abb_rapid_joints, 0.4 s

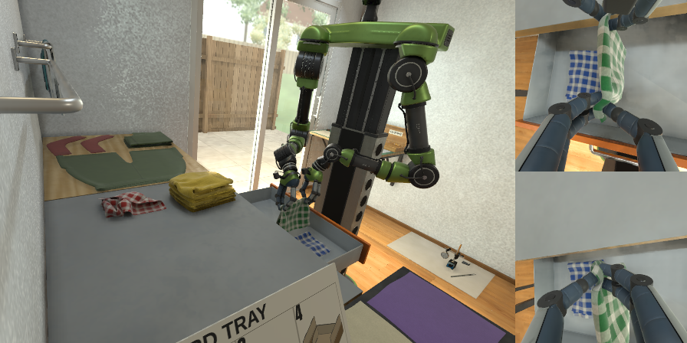R joints -30 -20 114 43 -48 105, 397 24 868, 40 23 -89, -9 -95 -29, 0, tips 0 -12 144, 12 4 147, -12 4 146. L joints -63 -30 127 -3 -66 136, 258 37 867, 44 23 -87, -9 -95 -29, 0, tips 0 7 142, 12 -5 146, -12 -6 146. Torso joints 678. Base. Camera 1165 635 1382, -65 -67 -36, -74 66 12
T_ROB_R: MoveAbsJ [-29.6,-19.7,114.5,42.6,-48.3,104.7], vmax, fine, tool0;
T_ROB_R: g_MoveTo 0.0;
T_ROB_R: Set_thumb [0.0,-11.9,144.4];
T_ROB_R: Set_index [11.5,4.2,146.6];
T_ROB_R: Set_middle [-11.5,3.9,146.5];
T_ROB_L: MoveAbsJ [-63.1,-30.3,127.4,-3.3,-65.9,136.1], vmax, fine, tool0;
T_ROB_L: g_MoveTo 0.0;
T_ROB_L: Set_thumb [0.0,6.9,142.5];
T_ROB_L: Set_index [11.5,-4.8,146.4];
T_ROB_L: Set_middle [-11.5,-5.8,145.8];
Set_torso [678.0];
Set_base [0.0,0.0,0.0];

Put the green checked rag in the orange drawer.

T_ROB_R: MoveAbsJ [-28.7,-19.7,108.3,49.4,-43.9,96.7], vmax, fine, tool0;
T_ROB_R: Set_thumb [0.0,17.7,127.0];
T_ROB_R: Set_index [11.5,-20.2,132.2];
T_ROB_R: Set_middle [-11.5,-21.1,132.0];
T_ROB_L: MoveAbsJ [-63.8,-29.0,121.5,-4.3,-63.0,137.1], vmax, fine, tool0;
T_ROB_L: Set_thumb [0.0,-18.0,126.8];
T_ROB_L: Set_index [11.5,20.1,132.2];
T_ROB_L: Set_middle [-11.5,16.0,133.3];
